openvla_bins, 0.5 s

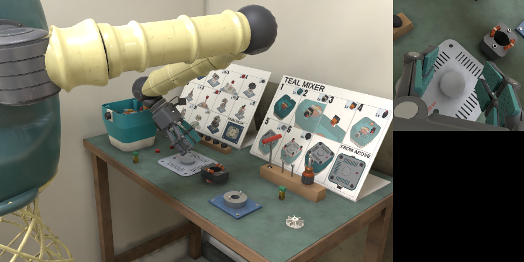R -22 43 1341, 63 78 5, -33 32 -89, 68. Camera 1383, 0 -94 -35

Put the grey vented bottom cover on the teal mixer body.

127 150 134 128 125 127 121
